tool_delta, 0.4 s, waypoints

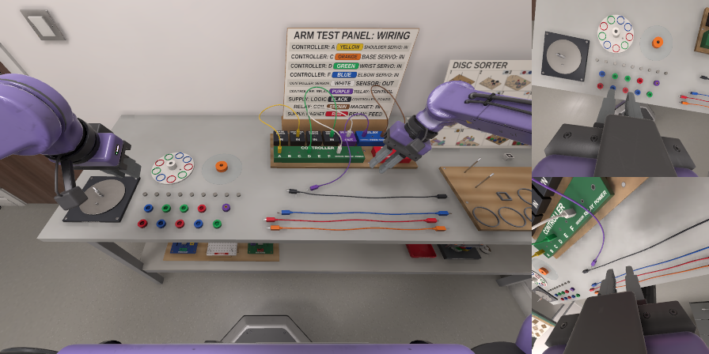R 321 466 412, -34 94 0, 86 31 -41, 21. L -291 351 296, 0 93 37, 100 0 0, 21. Head 0 52. Camera 596, 0 78 62, 100 0 0

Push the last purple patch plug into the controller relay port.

R442482524508466540500 L500500500
